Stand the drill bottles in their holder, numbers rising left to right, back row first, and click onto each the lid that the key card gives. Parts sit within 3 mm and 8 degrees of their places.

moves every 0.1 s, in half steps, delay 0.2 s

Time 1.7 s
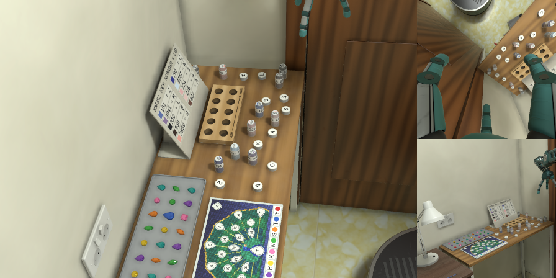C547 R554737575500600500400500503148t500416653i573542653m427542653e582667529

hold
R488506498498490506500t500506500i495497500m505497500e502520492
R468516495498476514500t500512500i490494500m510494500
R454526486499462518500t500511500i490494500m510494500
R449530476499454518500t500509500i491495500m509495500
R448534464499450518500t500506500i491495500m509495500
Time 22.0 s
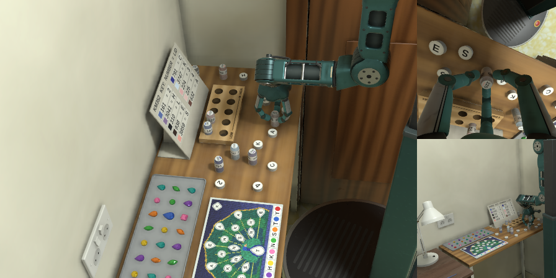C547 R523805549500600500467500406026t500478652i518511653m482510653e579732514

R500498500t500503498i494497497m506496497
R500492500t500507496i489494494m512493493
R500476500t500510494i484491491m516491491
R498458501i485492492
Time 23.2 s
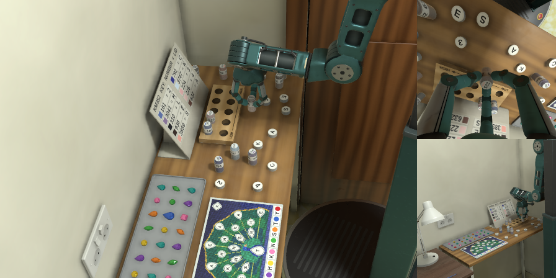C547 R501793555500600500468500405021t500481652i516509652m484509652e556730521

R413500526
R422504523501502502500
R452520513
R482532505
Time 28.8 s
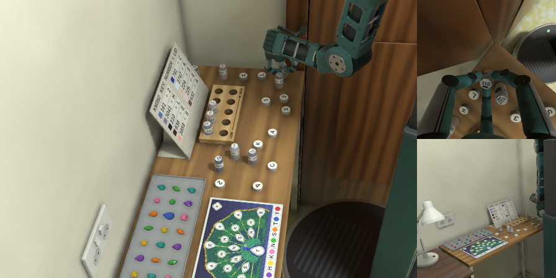C547 R534802601513596524495525403021t500482652i517510652m484509652e568732522

R457412477
R440420470
R425436465499498498500
R414450460
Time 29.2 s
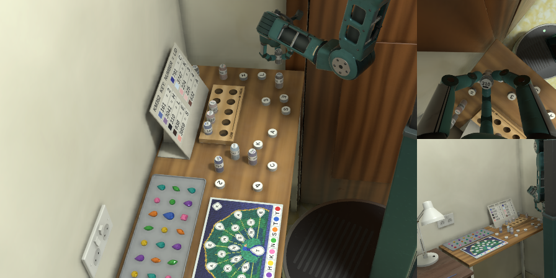C547 R527784598512596525496525403021t500482652i517510652m485509652e567732522

R407464455498498499500
R404476452
R404486452
R404492452
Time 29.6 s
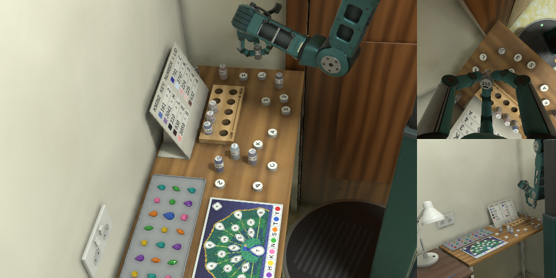C547 R509774588513596524497525403021t500482652i517510652m485509652e556730525

R407496454
R415500458499502502500
R429500464499504502500
R447500474
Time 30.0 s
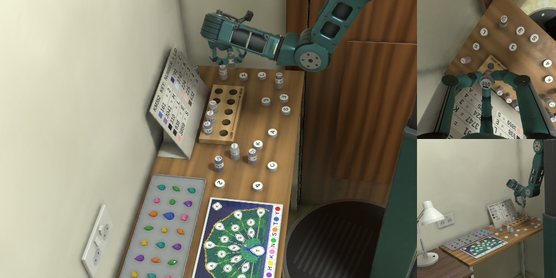C547 R488772578513596524497525403021t500482652i517510652m485509652e541725526

R473500486
hold
hold
hold
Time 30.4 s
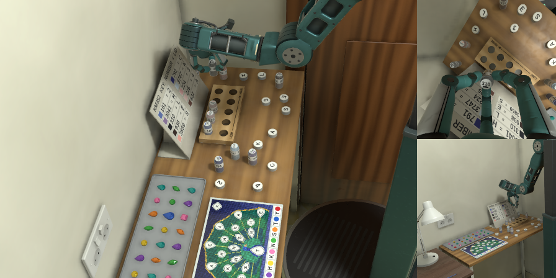C547 R479772573513596524495525403021t500482652i517510652m485509652e534721525

hold
Rt500509496m514493493
R500508500e500508500
R500522500e500522500
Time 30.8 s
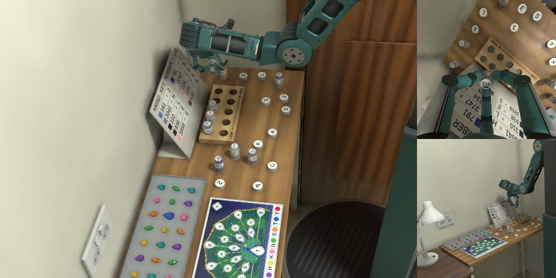C547 R479772573513596524495525403021t500482652i517510652m485509652e535722525

R500536500e500536500
R500548500m514493493e500542500
R500550500m514493493e500542500
R500544500m514493493e500540500
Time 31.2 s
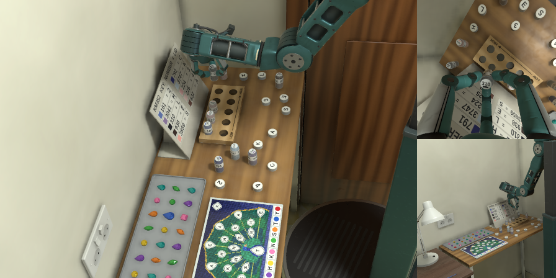C547 R479780573513596524495525403021t500482652i517510652m485509652e535728525

R500540500m514494493e500540500
R500538500i485492492m514494493e500540500
R500538500m514494493e500540500
R500540500m514494493e500540500
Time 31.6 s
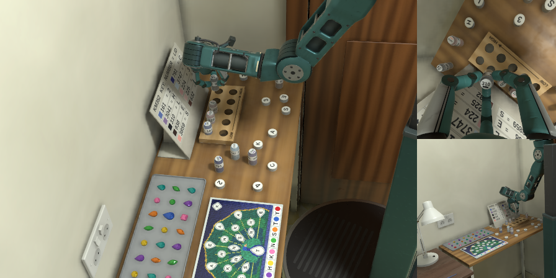C547 R479790573513596524495525403021t500482652i517510652m484509652e535737525

R500540500m514494493e500540500
R500532500m514494493e500540500
R500518500m514494493e500534500
Rm514494493
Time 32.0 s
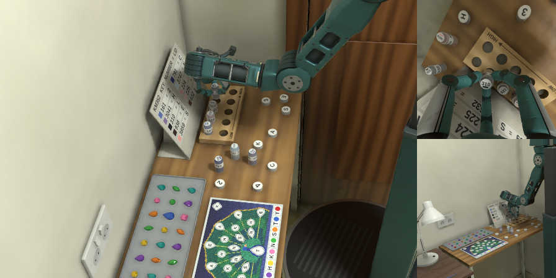C547 R479798573513596524495525403021t500482652i517510652m484509652e535746525

Rm514494493
Rm514494493
Rm514494493
Rm514494493
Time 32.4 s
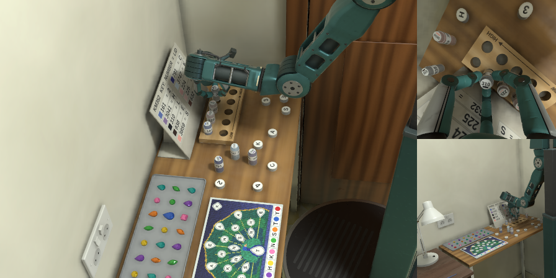C547 R479798573513596524495525403021t500482652i517510652m484509652e535748525

R499502502498500501500m514494493
R499506502493500504500m514494493
R501510502493500504500m514494493
R502516501m514494493
R500520500t500505498i492496497m507497497
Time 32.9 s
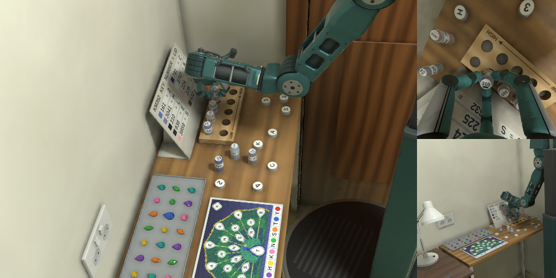C547 R479800573511597520495521402021t500482652i517510652m484509652e535748526

R500522500t500501500i499500500m501500500
R500516500t500499500i501500500m499500500
R500508500t500498500i501501500m499501500
Rt500498499i501501499m498501499
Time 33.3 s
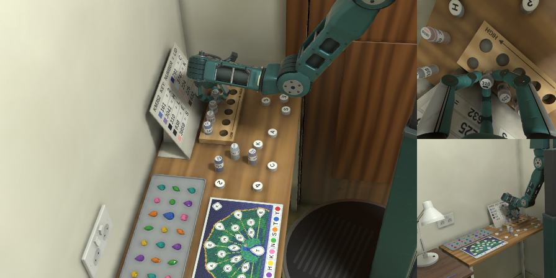C547 R479804573511597520495521402024t500480652i519511653m483510653e535748526

Rt500497499i502501499m498501499
Rt500497500i503502500m497502500
Ri502501500m496502500
hold
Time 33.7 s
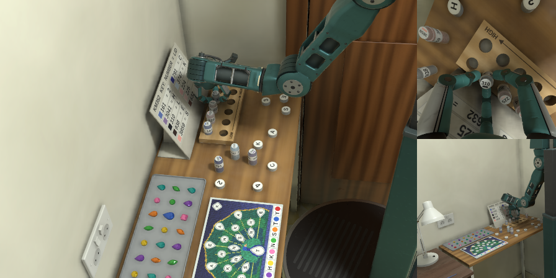C547 R479804573511597520495521402029t500477652i520512652m481511652e535748526

R500488500t500499500
R500468500t500499500
R508450502498502499500t500496500i503502500m497501500
R517436507498502501500
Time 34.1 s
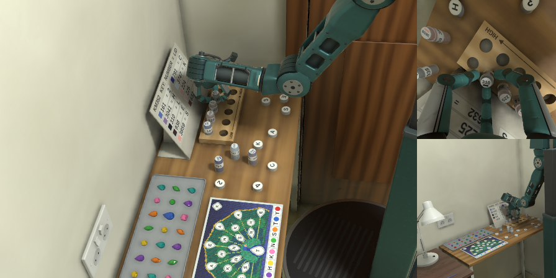C547 R479801573511597520495521402033t500476652i521512652m478513652e535748526

R540446514495504503500
R570472523493506504500
R589494531492510506500
R595500533491512508500
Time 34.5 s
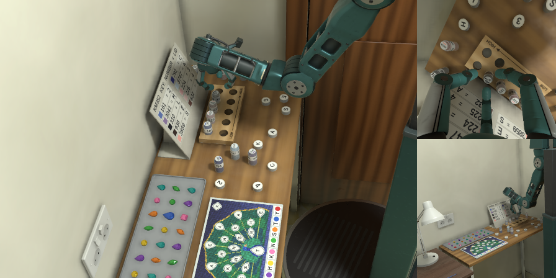C547 R487790576509598516492517402039t500472652i524514652m476514652e541751527

R595500533491512508500
R595500533490514505500
R593502532490516505500
R593502532490518505500
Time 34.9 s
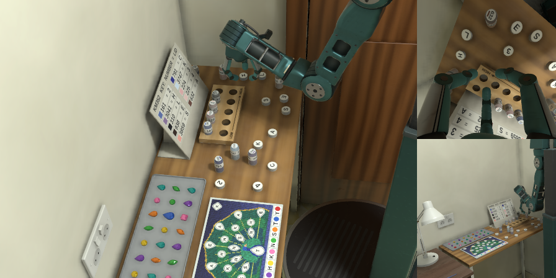C547 R508790583504600508481509402040t500472652i524514652m476514652e555755527

R589504531493518504500
R581508528493516504500
R561518520495512503500
R530534511
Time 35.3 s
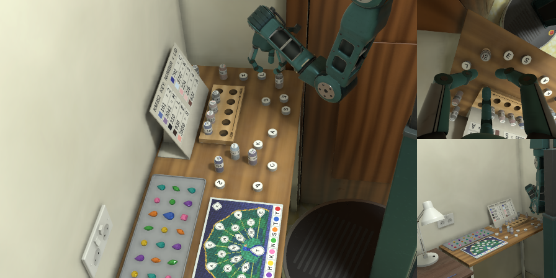C547 R527791590500600501469501405040t500472652i524514652m476514652e563757527

R508534502
R500516500500500500500
R498504499
hold
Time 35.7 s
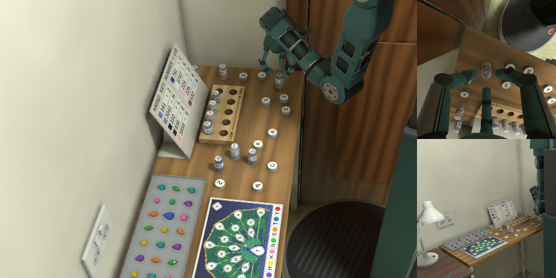C547 R531797591500600500466500406040t500472652i524514652m476514652e566757526

hold
R500518500
R500538500t500502500i498499500m502499500
R500542500t500504500i496498500m504498500
R500532500
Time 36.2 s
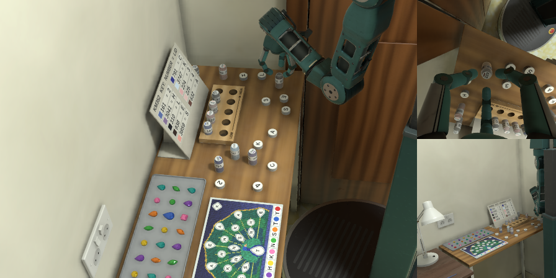C547 R531800591500600500466500406040t500472652i524514652m476514652e566757525

Rt500504500i496498500m504498500
Rt500504500i496498500m504498500
Rt500504500i496498500m504498500
R500498500t500504500i496498500m504498500
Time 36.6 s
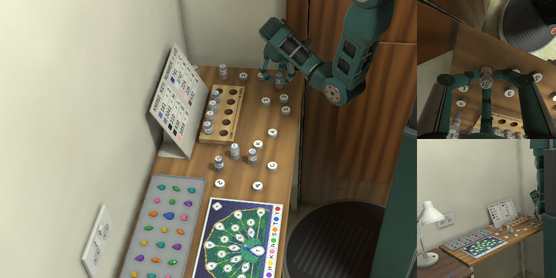C547 R531805591500600500466500406030t500477652i520512652m480512652e567758524

Rt500504500i496498500m504498500
R499492502t500501500i499499500m501499500
R500474500t500504498i494496497m506496497
R496456499t500508496i489493494m511493494
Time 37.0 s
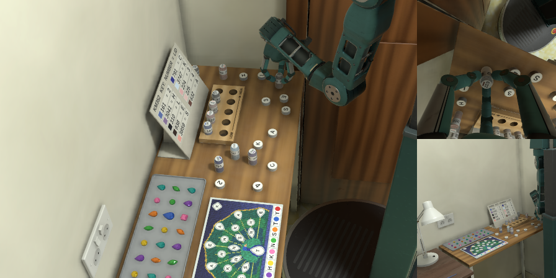C547 R531805591500600500466500406024t500480652i518510653m483510653e567758524

R474448496t500510495i486492492m514492492
R447448495501498498500
R421468491501496498500
R408488487498496499500
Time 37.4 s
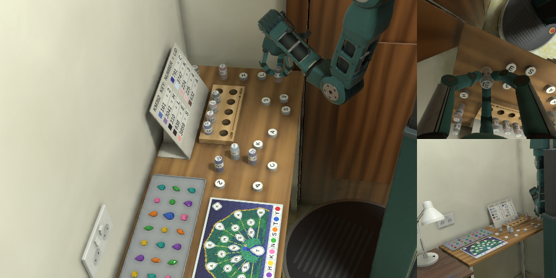C547 R527795591500600500467500406021t500481652i516509652m484509652e562757528

R402498487
R400500487
R400500487
R402500487500502500500
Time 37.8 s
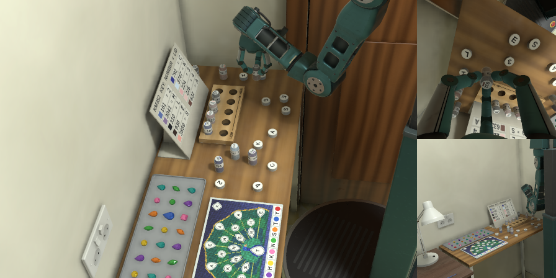C547 R507792588501600500469500405021t500482652i516509652m484509652e549753533

R407500489
R417504490501504502500
R448518493
R480532496
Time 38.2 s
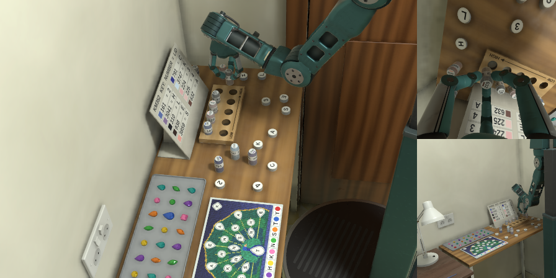C547 R486793585501600500467500405021t500482652i516509652m484509652e535746537

R498524499
hold
hold
hold
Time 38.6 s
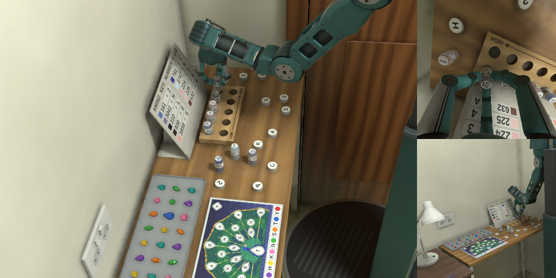C547 R481797585500600501466501406021t500482652i516509652m484509652e533745537

R500506500
R500512500
R501516498
R501518498t500507497i491495495m510495495
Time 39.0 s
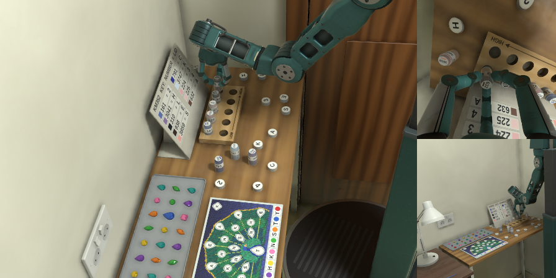C547 R481798585500600501466501406021t500482652i516509652m484509652e534745537

R500520500t500502499i497498499m503498499
R500520500t500499500i501500500m499500500
R500512500t500499500m499501500
Rt500498500i501501500m499501500
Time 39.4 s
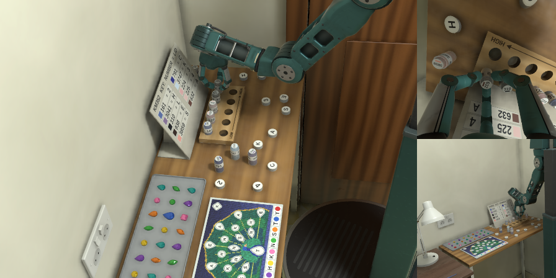C547 R482802585500600500467500406022t500481652i517510652m483510652e534745537

Rt500498500i502501500m498501500
Rt500497500i503502500m497502500
hold
Rt500498500
R500496500t500498500i501501500m498501500
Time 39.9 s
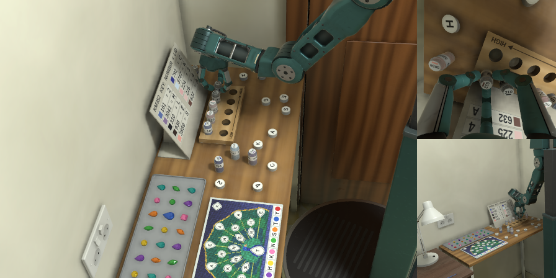C547 R481803585500600500466500406029t500477652i520511652m480511652e534745537

R500476500
R499456496t500497500i503502500m497502500
R498450472498496499500t500497500
R498456445498488499500
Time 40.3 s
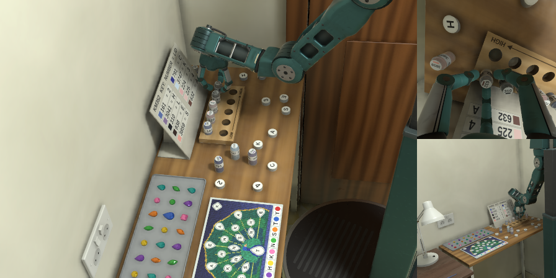C547 R481800584500600501466501406033t500475652i521512652m478512652e534745536

R497474418500482500500
R498492401500478500500
R498500395501476498500
R497500397500476500500
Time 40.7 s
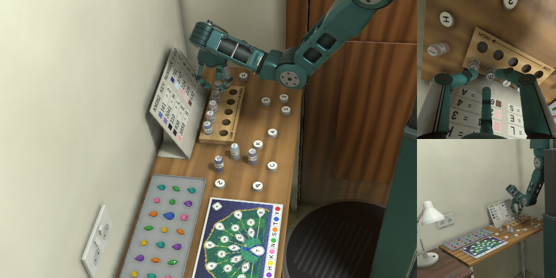C547 R481792571500600500476500403039t500472652i524514652m476514652e538749528

R496500396498474499500
R496500396498472499500
R497500397498472499500
R498502395498472499500
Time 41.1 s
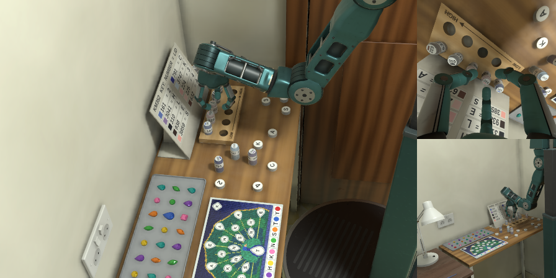C547 R480792548500600501495501400039t500472652i524514652m476514652e543752519

R496500394498470499500
R497500399498470499500
R498502403498472499500
R497506413498474499500
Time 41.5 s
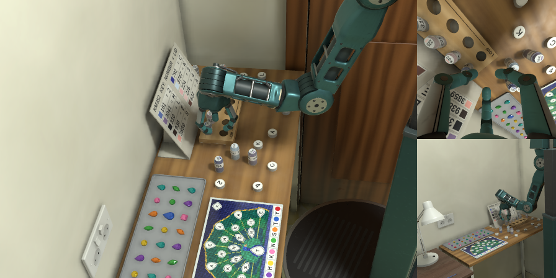C547 R480792525500600501517501402039t500472652i524514652m476514652e546754512

R498518437498480501500
R498528464498488501500
R500522485
R499508496
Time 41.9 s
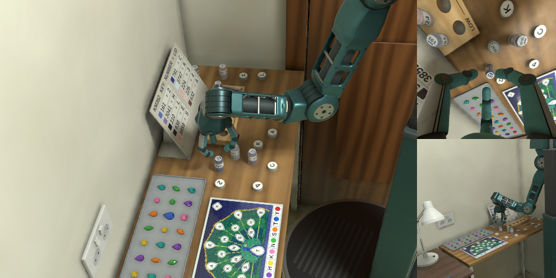C547 R480795509500600500534500406039t500472652i524514652m476514652e548754508

hold
hold
R502518501
R502538501t500502500i498499500m502499500
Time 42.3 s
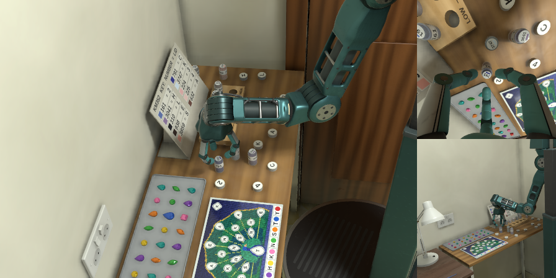C547 R479797507500600500535500406039t500472652i524514652m476514652e548754508

R502540501t500504500i496498500m504498500
R499532502
R500516500502500501500t500504500i496498500m504498500
Rt500504500i496498500m504498500
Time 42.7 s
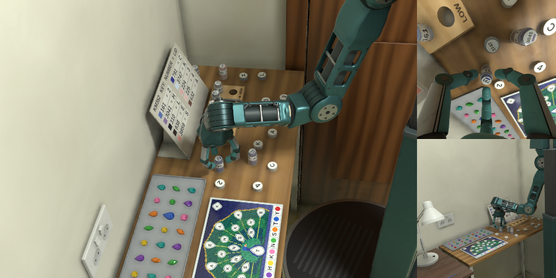C547 R480804507500600500535500406034t500475652i522513652m478513652e549754508

R500498500i496498500m504498500
Rt500504501i496498500m504498500
R500496500t500504501i496498500m504497500
R500492500t500500499i498499499m502499499
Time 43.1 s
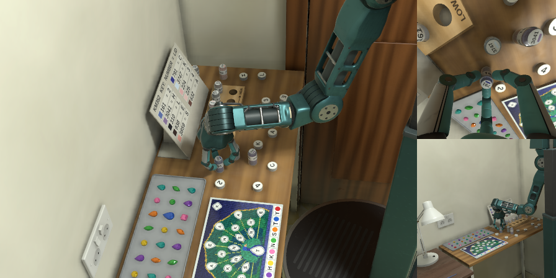C547 R480805508500600500535500406025t500479652i518510652m482510653e549754508

R500474500t500504497i493496496m507496496
R500454506t500508495i488493493m512493493
R503446530t500510496i486492493m514492493
R509450559t500510496i487493493
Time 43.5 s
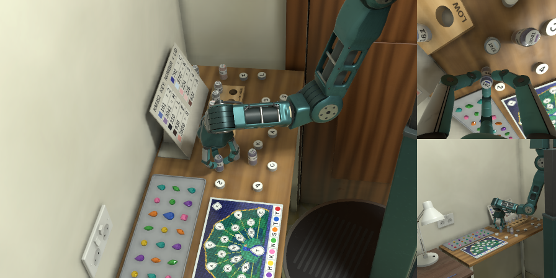C547 R480801508500600500535500406022t500480652i516509652m484509652e549754508

R514470586
R514488600i488493494
R514498600
R513504589
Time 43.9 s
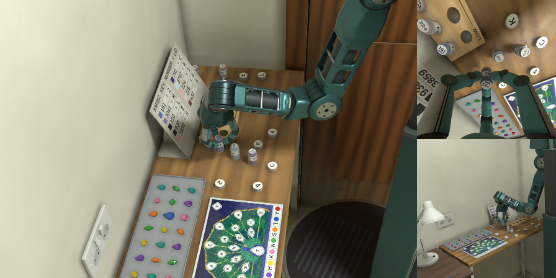C547 R482792522500600500535500406021t500481652i516509652m484509652e551755513

R508520557
R503534524
R502526507
R500508500500500500500
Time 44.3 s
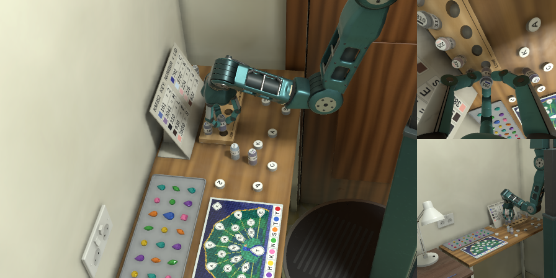C547 R484795538500600500535500406021t500481652i516509652m484509652e553756516

hold
R500500500
hold
R500504500
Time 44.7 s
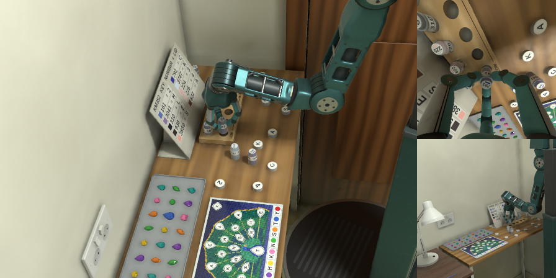C547 R484798538500600500535500406021t500481652i516509652m484509652e554756517

R501510498
R501516498
R500520500t500507497i491494496m509494495
R500520500t500502499i497498499m503498499
R500520500t500499500i501500500m499500500
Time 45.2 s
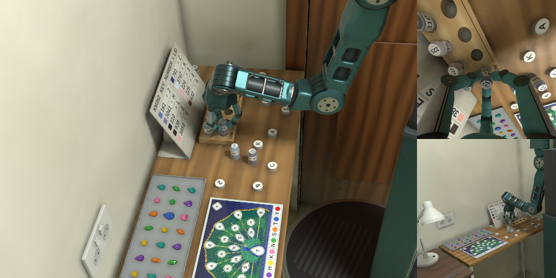C547 R484800538500600500535500406021t500481652i516509652m484509652e554756516

R500512500t500499500m499501500
Rt500498500i501501500m499501500
Rt500498500i502501500m498501500
Rt500497500i503502500m497502500
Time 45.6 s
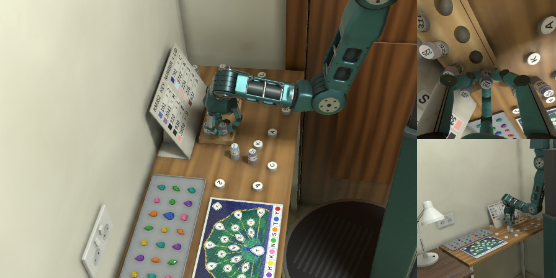C547 R484803538500600500535500406025t500478652i518510652m482510652e555756516

hold
Ri503501500m497502500
R500496500t500499500
R500476500
R500454506500502500500t500497500i503502500m497502500
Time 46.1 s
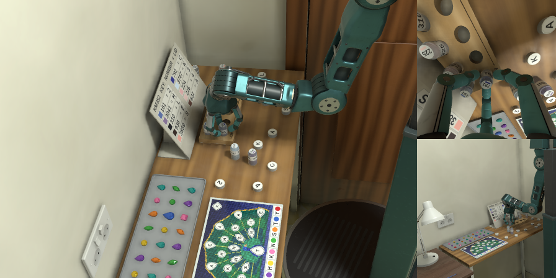C547 R484803538500600500535500406032t500476652i521512652m479512652e555756516

R502456536499512502500
R502472570499522504500m498501500
R503486595498528506500
R504496606498530508500
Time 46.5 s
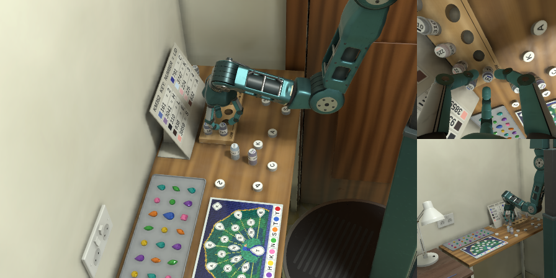C547 R484795543499600500529500404038t500473652i523514652m476514652e552755519

R503500609498530508500
R503500609498528508500
R501498609498526508500
R499498608498524508500
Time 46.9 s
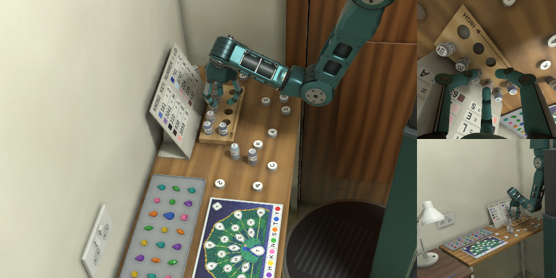C547 R484794566493600498507498400039t500473652i524514652m476514652e548753527

R494500611500522508500
R486500609498520508500
R472498602498516508500
R454498591500510508500
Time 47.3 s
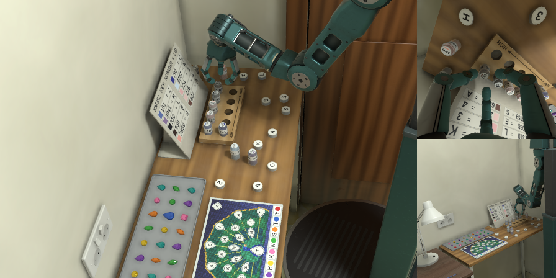C547 R483795590487599497490496401039t500473652i524514652m476514652e541748539

R431500563500502506500
R418502536502496507500
R430512517503494505500
R454522507
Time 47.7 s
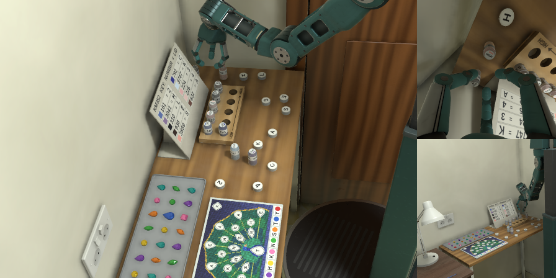C547 R471794607482598496485493401039t500473652i524514652m476514652e529736551

R477516501501498502500
hold
hold
hold
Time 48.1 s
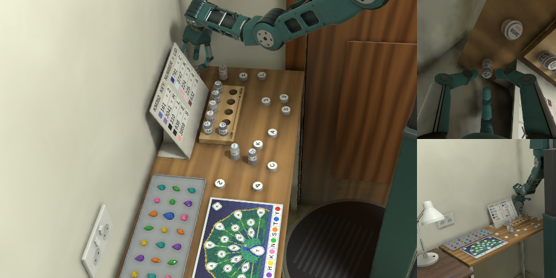C547 R463798609480598496487494401039t500473652i524514652m476514652e524730554

hold
hold
R498520499
R498538499t500502500i498499500m502499500
